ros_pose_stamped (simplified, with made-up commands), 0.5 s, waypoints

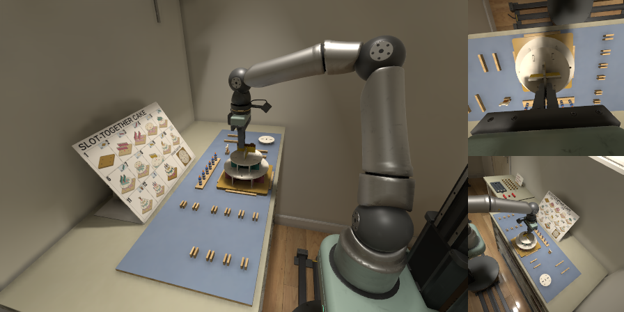R 423 -270 158, 0 0 -100, 2 100 0, 3. Base. Camera 275 419 518, 22 -84 -50, -97 -23 -3
pose: {position: {x: 0.4226, y: -0.2705, z: 0.1579}, orientation: {x: -0.011, y: -1.000, z: -0.002, w: 0.001}}
gripper: {position: 0.0031}
base: {forward: 0.0000, left: 0.0000, turn_left: 0.000}

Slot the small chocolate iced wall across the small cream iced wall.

pose: {position: {x: 0.4226, y: -0.2705, z: 0.1479}, orientation: {x: -0.004, y: -1.000, z: -0.001, w: 0.000}}
gripper: {position: 0.0003}
base: {forward: 0.0000, left: 0.0002, turn_left: 0.000}
